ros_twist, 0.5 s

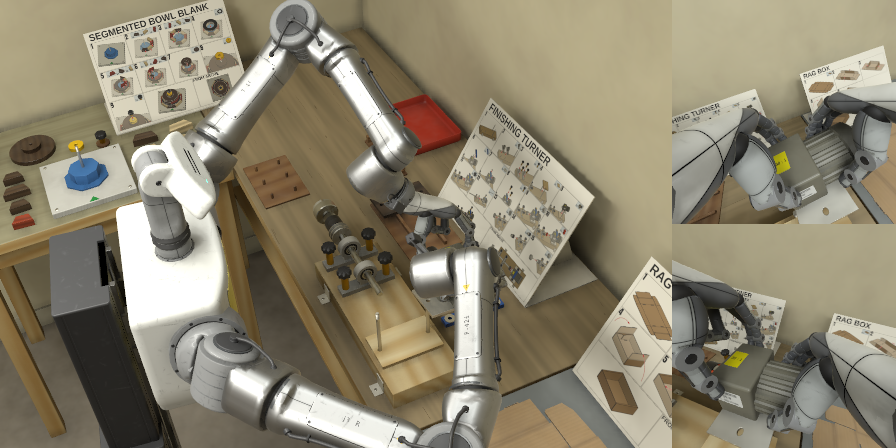R 565 -68 257, -5 42 -91, 99 13 1, 68, tips 12 9 134, 25 93 135, 6 93 135, -11 92 131. L 556 2 280, 5 -34 -94, -99 -13 0, 73, tips 11 -7 134, 25 -97 135, 6 -97 135, -11 -47 60. Base. Camera 127 -1173 1492, 14 73 -66, 96 -26 -9

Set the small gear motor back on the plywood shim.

right_twist: {linear: {x: -0.162, y: 0.052, z: 0.000}, angular: {x: 0.00, y: 0.00, z: 0.00}}
right_gripper: {position: 0.053}
right_thumb: {thumb_x: 0.000, thumb_y: 0.000, thumb_z: 0.000}
right_index: {index_x: 0.000, index_y: 0.000, index_z: 0.000}
right_middle: {middle_x: 0.000, middle_y: 0.000, middle_z: 0.000}
right_ring: {ring_x: 0.000, ring_y: 0.000, ring_z: 0.000}
left_twist: {linear: {x: -0.162, y: 0.053, z: 0.001}, angular: {x: 0.00, y: 0.00, z: 0.00}}
left_gripper: {position: 0.059}
left_thumb: {thumb_x: 0.000, thumb_y: 0.000, thumb_z: 0.000}
left_index: {index_x: 0.000, index_y: 0.000, index_z: 0.000}
left_middle: {middle_x: 0.000, middle_y: 0.000, middle_z: 0.000}
left_ring: {ring_x: 0.000, ring_y: 0.000, ring_z: 0.000}
cmd_vel: {linear: {x: 0.000, y: 0.000}, angular: {z: 0.000}}
